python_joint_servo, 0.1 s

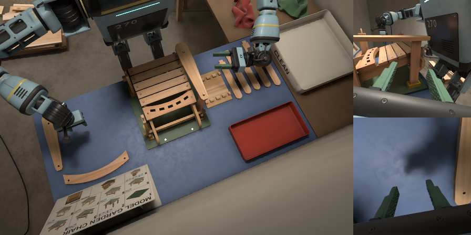R joints 118 78 -114 116 -95 75 38, 390 -410 90, -3 0 -100, 2 -100 0, 55. L joints 82 72 -89 94 -11 85 -128, 352 276 173, -35 -94 -2, -92 34 -19, 60. Torso joints 450. Base. Camera 782 -126 1112, -25 13 -96, 38 93 3
right.servo_j([2.067, 1.353, -1.989, 2.023, -1.665, 1.317, 0.661])
right.gripper.move(0.055)
left.servo_j([1.427, 1.252, -1.559, 1.636, -0.192, 1.491, -2.227])
left.gripper.move(0.060)
torso.move(0.450)
base.move(0.000, 0.000, 0.000)

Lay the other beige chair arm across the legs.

right.servo_j([2.051, 1.331, -2.052, 1.852, -1.632, 1.301, 0.510])
right.gripper.move(0.070)
left.servo_j([1.424, 1.249, -1.561, 1.632, -0.192, 1.492, -2.229])
torso.move(0.451)
